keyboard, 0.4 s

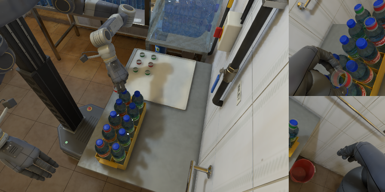R -346 637 181, 0 100 0, 92 0 -40, 96, tips 15 -12 123, 21 106 124, 4 106 125, -13 107 122, -28 104 102. L -132 731 547, -1 100 1, -57 -1 82, 28, tips 15 -25 124, 24 -69 125, 6 -67 125, -10 -43 56, -22 -42 51. Base. Camera 995, -1 83 56, 100 1 0

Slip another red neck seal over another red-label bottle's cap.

L> a13 s82 e12 x15 thumb -1 5 1 index 1 -3 0 middle 0 -2 1 ring 0 1 1 little 1 0 1
